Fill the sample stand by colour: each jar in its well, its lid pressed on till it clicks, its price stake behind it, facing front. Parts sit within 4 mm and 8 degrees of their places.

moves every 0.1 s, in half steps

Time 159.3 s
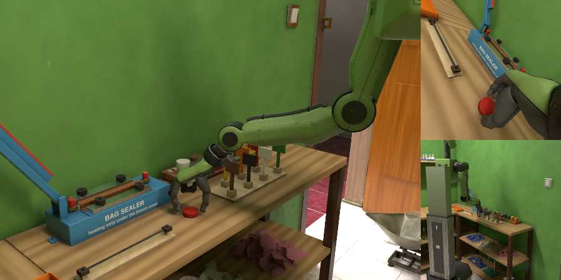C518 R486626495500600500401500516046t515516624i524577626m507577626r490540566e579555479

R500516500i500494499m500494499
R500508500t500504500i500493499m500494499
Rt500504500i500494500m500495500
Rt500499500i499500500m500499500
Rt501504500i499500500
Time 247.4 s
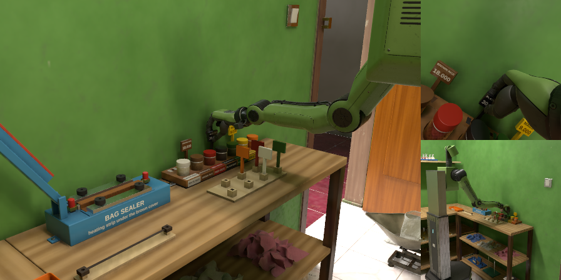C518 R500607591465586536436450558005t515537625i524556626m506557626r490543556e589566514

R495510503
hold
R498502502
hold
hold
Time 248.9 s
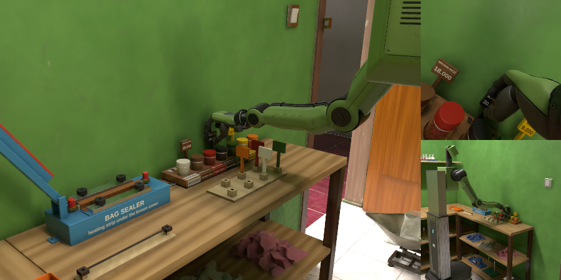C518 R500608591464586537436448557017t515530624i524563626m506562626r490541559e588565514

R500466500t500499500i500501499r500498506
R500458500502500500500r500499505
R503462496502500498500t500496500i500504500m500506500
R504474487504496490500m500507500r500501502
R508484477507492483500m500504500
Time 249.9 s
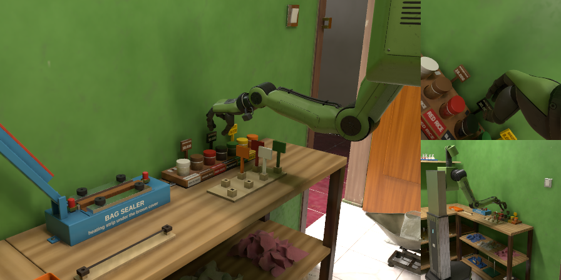C518 R505597579485589544414467538026t514526624i524567626m506568625r490540566e593569508

R508492455507478469500
R509492457507478469500
R509492459507476471500
R511494461507476471500
R510496463507476471500
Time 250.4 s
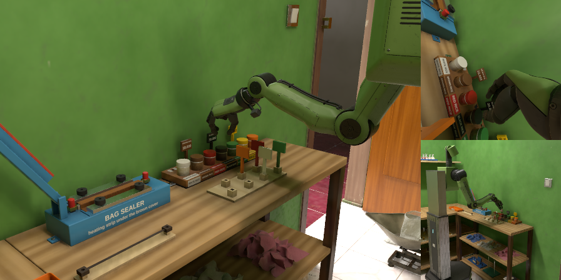C518 R509595569500587549402491517027t514526624i524567626m506568625r490540566e591570503

R512496466507474473500
R514496466505474472500
R514498466505474472500
R512498468504472474500
R512498468504470474500
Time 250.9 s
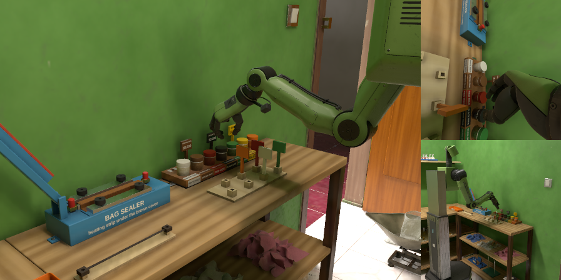C518 R512595561508584554401513495027t514526624i524567626m506568625r490540566e588571499

R514498468504470476500
R515498470504470476500
R519500473504470476500
R520504477504470476500
R523508482504470476500
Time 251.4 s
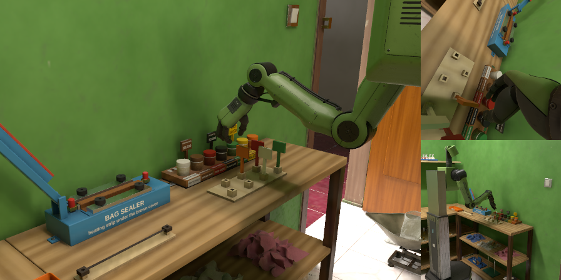C518 R517595553510579560413536466027t514526624i524567626m506568625r490540566e587571496

R527512486504470476500
R528512491504472478500
R525510494503478484500
R517508497502486490500
R508504499501494494500
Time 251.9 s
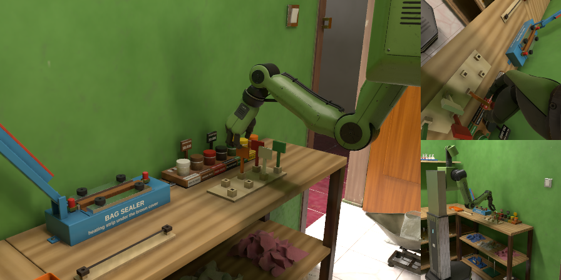C518 R523597551509576564427549452027t514526624i524567626m506568625r490540566e588572495

hold
hold
hold
R502516500
R502530500
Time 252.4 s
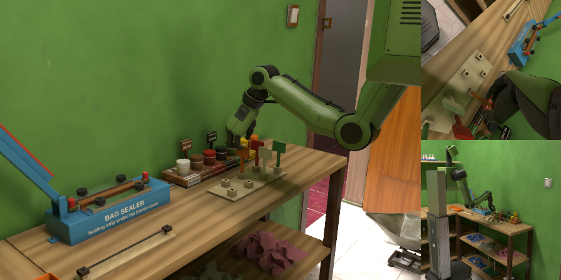C518 R523598551509576564428550452027t514526624i524567626m506568625r490540566e589572495

R502536500
R500532500t501505500i500495500m500497501
R500526500i500494500m500496501
R500518498t500505500i500493500m500495500
Rt500504500i499493500m500494500
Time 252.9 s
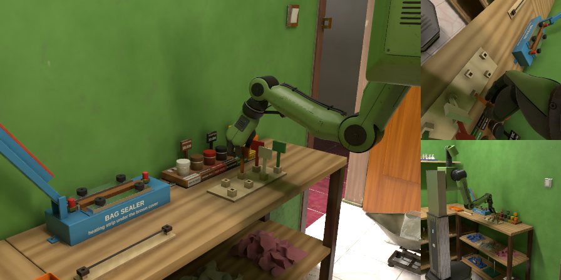C518 R524606552509576565428550452016t515531624i524561626m506564626r490540566e591573494

Rt500504500i499493500m500494500
R498500500t500499500i500499500m500494500
Rt500499500i500499499m500494500
Rm500494500
Rm500496499
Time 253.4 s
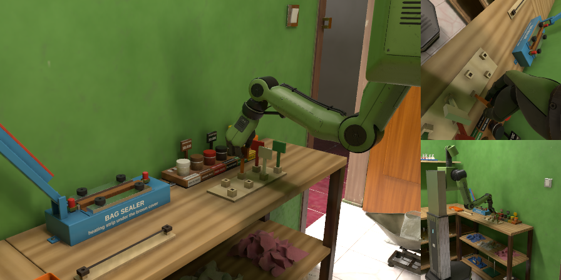C518 R523606551509576564428550452012t515530625i524559626m507555626r490540566e590573494

R502498500t500507498i499496499m500499498r500500499
R502486500t500509498i499495499m500499498r500500497
R502472500m500498499
R500462502r500500497
R499456504500504502500t500505499i499494498m499497499r500500497
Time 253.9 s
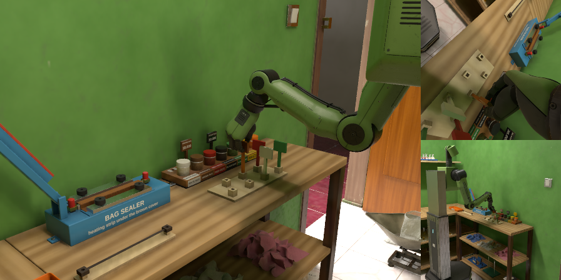C518 R523600551509576564427549452006t515535624i523557626m507555625r490540562e589572494

R498438510501510506500
R498422514502516511500i500497499m500496498r500501498
R498414522503522517500t500504499r500501498
R498418532505528519500m500497499
R507438552505532515500t500505499r500501499
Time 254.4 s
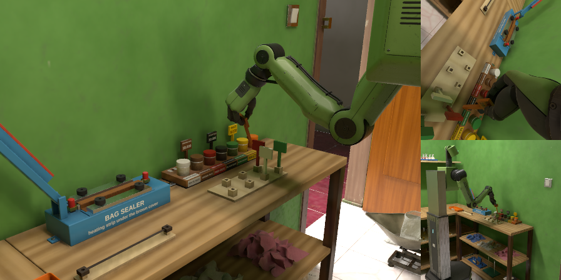C518 R523582556511576564416541466005t515534624i524555625m507554625r490541559e586570500

R514462569506534511500
R518496572506534513500
R515526566505532515500
R513556555503530517500
R508568546501528518500
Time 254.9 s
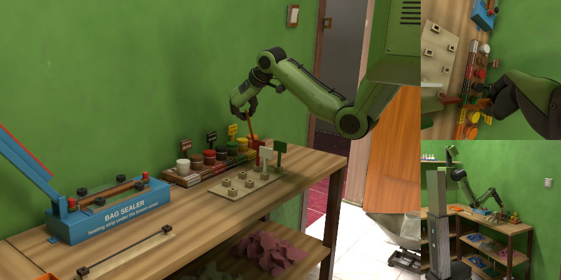C518 R527585574520576562404528497005t515535624i524555625m506554625r490542559e593569510

R504564533499522516500
R502548523498514510500
R498526512
R499508504500502502500
hold
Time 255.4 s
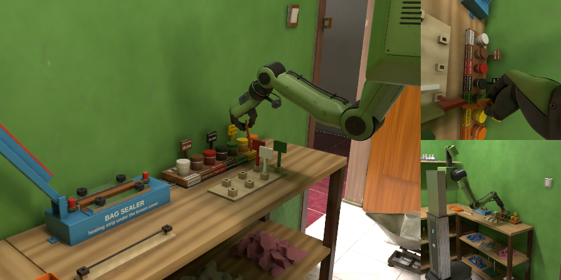C518 R528593578521578559403522505005t515535624i524555625m506554625r490542559e597569510

R500500498
B500500501
B500500511
B500500528
R496498497 B500500543
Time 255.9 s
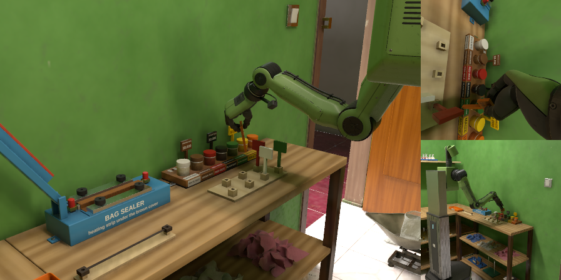C518 R521593574518578560402522500005t515535624i524555625m506554625r490542559e594570510

B500500546
B500500535
B500500515
R506500503
hold
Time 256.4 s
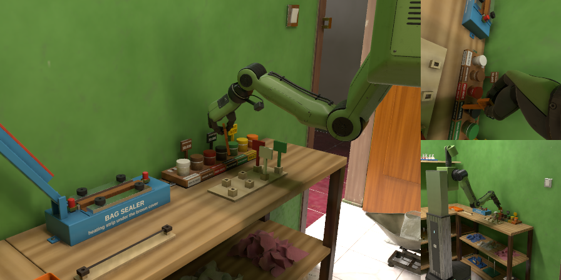C518 R509593567513578561403522493005t515535624i524555625m506554625r490542559e587569509

hold
hold
hold
hold
R502498502i500499500
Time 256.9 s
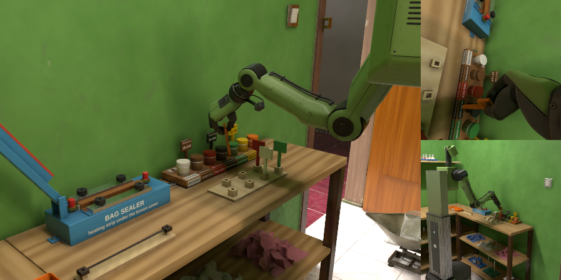C518 R510593567513578561403522493005t515535624i524555625m506554625r490542559e587570509

R508494514502506502500t501509497i499497499m499495498
R515486531501514506500t501511497i499496499r500501498
R524478551502522511500t501511496i499495498m500494497
R531472568504528513500r500501498
R535472577504530515500
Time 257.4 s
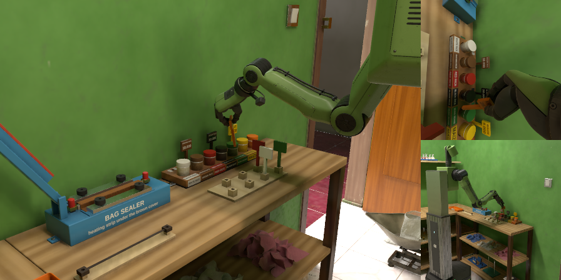C518 R515589577517578560401515507004t515536624i524555625m507554625r490543557e591568515

R537474579504532515500i499495499
R537476581503532517500
R537480581505530519500
R538488584504530521500
R542494588502528521500
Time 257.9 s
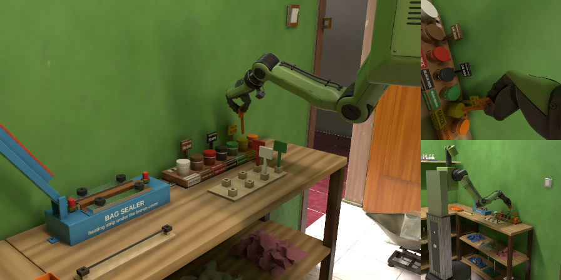C518 R525584600521580557408497538004t515536624i524554626m507554625r490543556e598562528

R538496586502526521500
R533502581502524525500
R526516573500524526500
R519530566496522524500
R512534551493516517500
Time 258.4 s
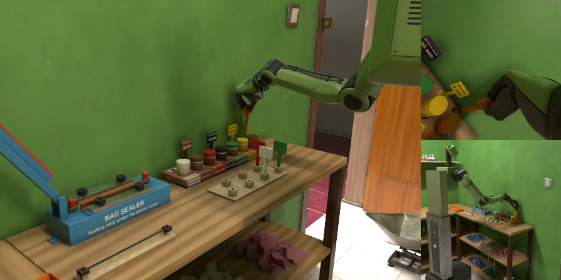C518 R532588620515584551420480557004t515536624i524554626m507554625r490543556e602556536

R506532534494512509500
R504520515497506506500
R504506503500502502500
hold
hold
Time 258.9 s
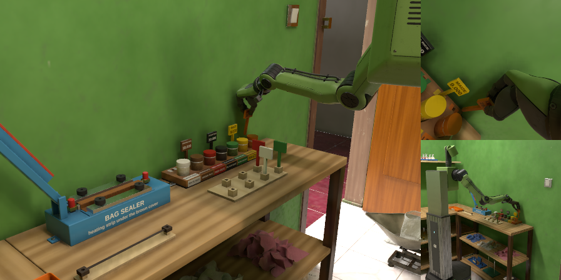C518 R533592623514586549424478561004t515536624i524554626m507554625r490543556e600555537

R500514500501498504500
R498528500501498508500
R500536500501498508500
R500532500501496506500
R500522500
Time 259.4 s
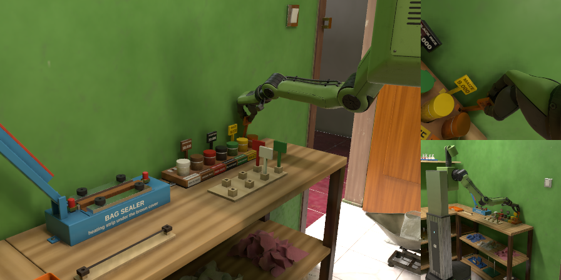C518 R533599623509586550424474559004t515536624i524554626m507554625r490543556e601557536

hold
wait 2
R500500498
R500504498500498500500
R498508500502498500500
R498510500
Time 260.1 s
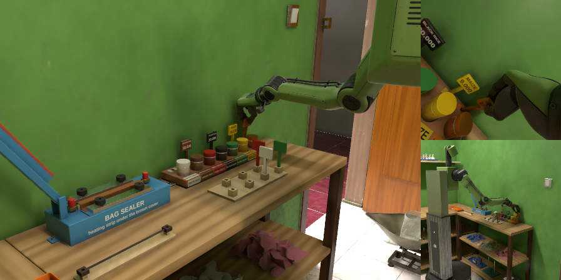C518 R532601623508586550423473558004t515536624i524554626m507554625r490543556e601557535

R498508500500498500500
R498506500
R498506502
R498506502
R498504502502498500500
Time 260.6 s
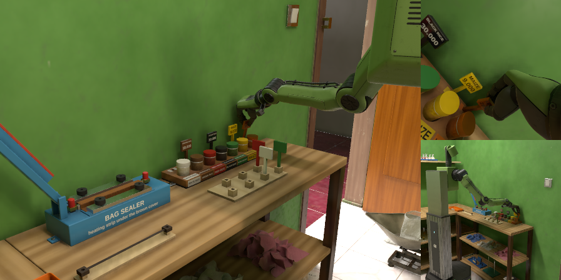C518 R532603623508586551422473557004t515536624i524554626m507554625r490543556e600557535

R496502501504496503500
R498504502505496505500
R498502502507494507500
R500502502507494507500
R500502500507494507500
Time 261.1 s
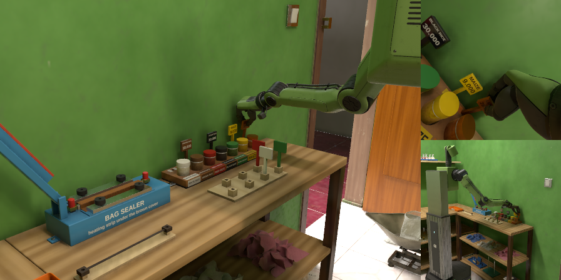C518 R531603624501584555421467552003t515536624i524555626m507554625r490543556e601557535

R500502502507494509500t500509498m499493497r500500499
R500504502507494509500
R497504504507494507500
R497506504505494507500
R497506504505496507500
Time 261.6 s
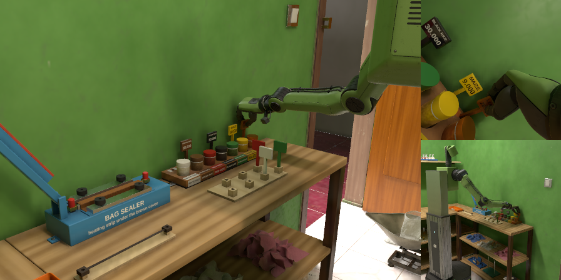C518 R530603625492580560422458546004t514536624i524555626m507555626r490543556e603558534

R498508502505496507500
R498508502505496507500
R498508502503496505500
R498510502503496505500t503508497m499491495
R500510502503496505500
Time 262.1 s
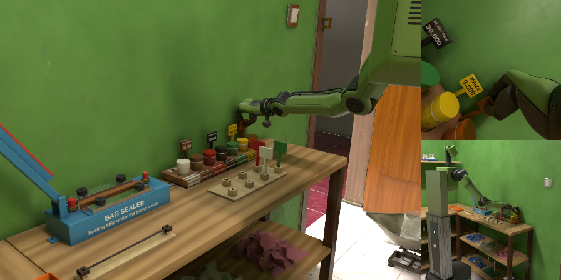C518 R530604625486577562422453542004t514536624i524555626m507556626r490543556e603558534

R500510502503498505500
R500502500500500500500
hold
R500500500
hold
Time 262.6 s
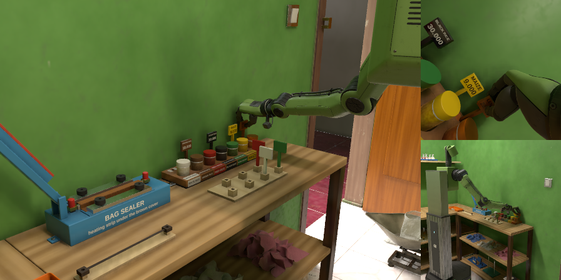C518 R530604625485577562422452541004t514536623i524555626m507556626r490543556e603558534

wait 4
R500502500500500500500
R500504500500500502500t504508499i499493498m499490495
R500506500501498504500
R500508502503496507500
R500512502503496507500
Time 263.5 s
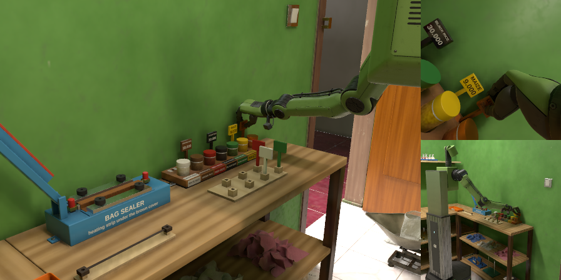C518 R529604625483576563423449540005t514536624i525556626m507556626r490543556e603558534

hold
hold
R502512500t504507498i498493497m498490495
Rt502503499i499497499m499496498
R502512500t500499500i500501500m501500500
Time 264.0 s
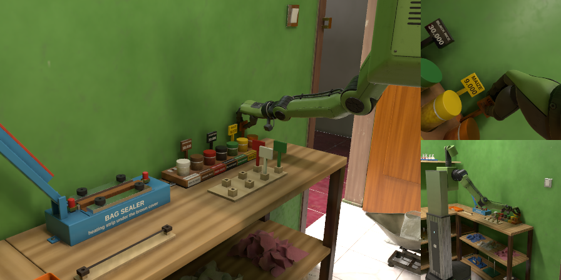C518 R529605625481575564424448539006t514536624i525556626m507556627r490543556e603558534

Rt500498500i500502500m501502500
Rt500497500i500502500m500503500
Rt500496500i500503500m500504499
Rt500496500i500503500
Rt500498500i500503500m500503500r500500501
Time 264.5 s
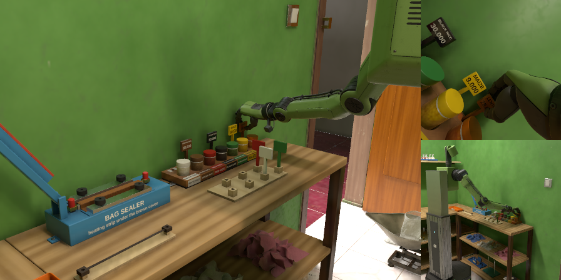C518 R529606625481575563424448539015t513531624i525561626m508561626r490543556e602558534

Rt501501500i499503499r500498505
Ri499501499m499501499r500497506
Rm499500499r500498507
R500496500t501499500i500501500m499501499r500499505
R500482500r500500504
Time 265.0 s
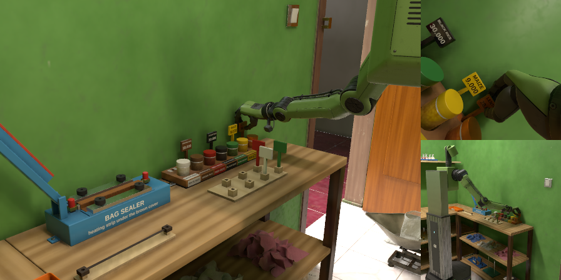C518 R529606625481575563424448539016t514532624i524563625m506562625r490540564e602558534

R505468497t500495501i500504500m500504500
R516468491501498504500
R534476481500494510500t500497500m500503500
R563488466499486516500
R587494456497478518500
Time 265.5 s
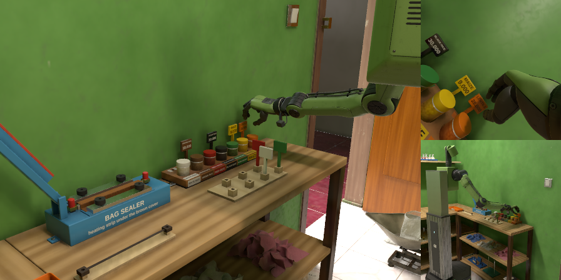C518 R536599621473573562426443535024t515527624i524567625m506567625r490540566e617558533

R602500451491474517500
R604502451486472512500
R602504453483468507500
R597504456481466505500
R595504458479466504500
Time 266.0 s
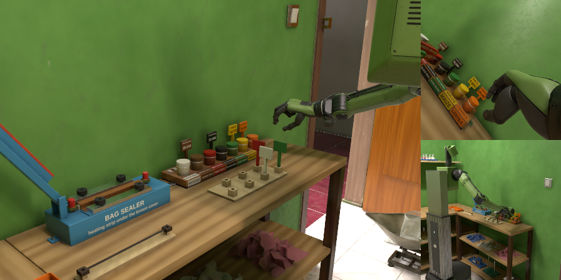C518 R564600607450577540423439521024t515527624i524567625m506567625r490540566e647545536

R594504460479468504500
R599502458479468502500
R601498457479468502500
R599494454481468503500
R600492450482470501500
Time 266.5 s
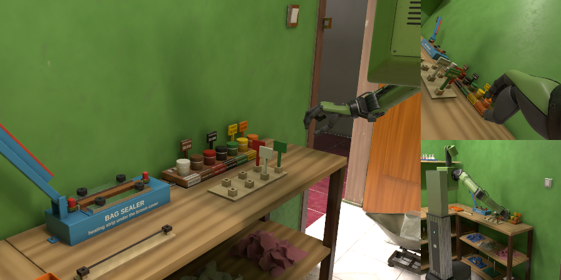C518 R587600595441580512421440511024t515527624i524567625m506567625r490540566e657532539

R598490448482472499500
R599488446482474501500
R597484446482476501500
R595482445482478501500
R593480443484478501500
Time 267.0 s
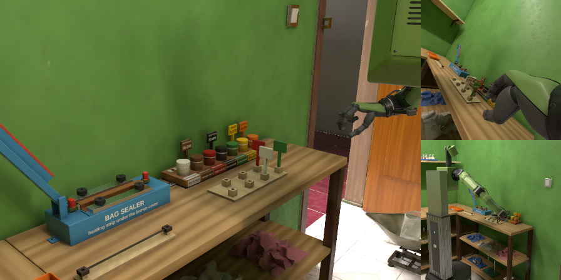C518 R612597580441579485420441502025t515527624i524567625m506567625r490540566e662526538

R591478443486480502500
R589478442486482500500
R583478443486484500500
R565480454490486500500
R544486469494490499500
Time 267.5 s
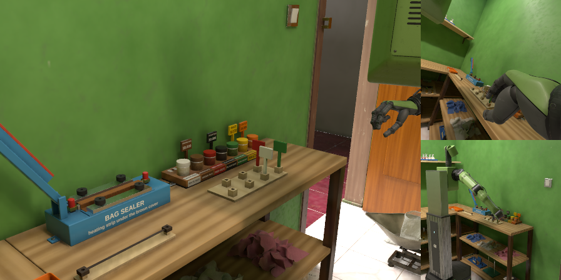C518 R634592565444576467420440497025t515527624i524567625m506567625r490540566e666522536

R521492485
R505496495498498500500
hold
hold
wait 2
B500500503
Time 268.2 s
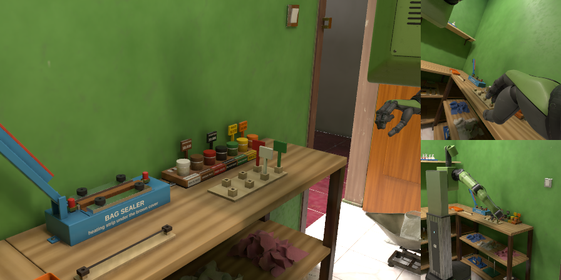C518 R637591563445576465420441496025t515527624i524567625m506567625r490540566e667521536

B500500512
B500500525
R496500499 B500500538
B500500549
B500500558
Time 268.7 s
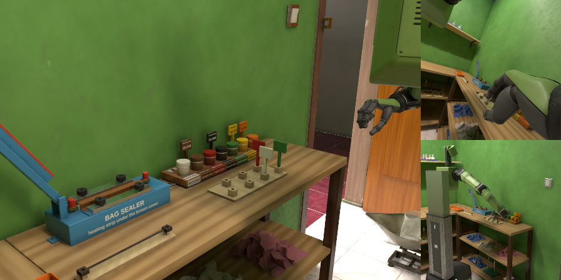C518 R623591566449576459421440488025t515527624i524567625m506567625r490540566e656521542

R498500500 B500500566
R498500500 B500500573
B500500577
R498498500 B500500579
B500500579
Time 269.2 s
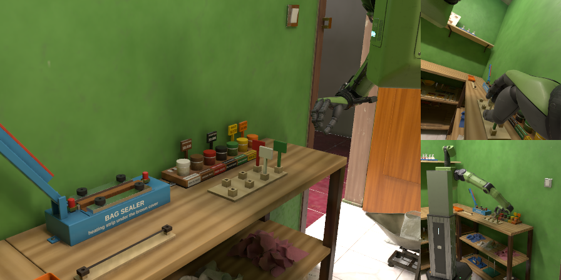C518 R584591566464576446427441465025t515527624i524567625m506567625r490540566e626521552

B500500577
B500500573
B500500568
B500500560
B500500550
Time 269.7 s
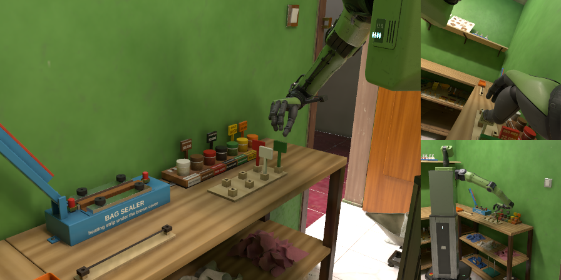C518 R552591557478576439438441448025t515527624i524567625m506567625r490540566e595521554

R502500500 B500500540
B500500529
B500500516
R504500501
hold
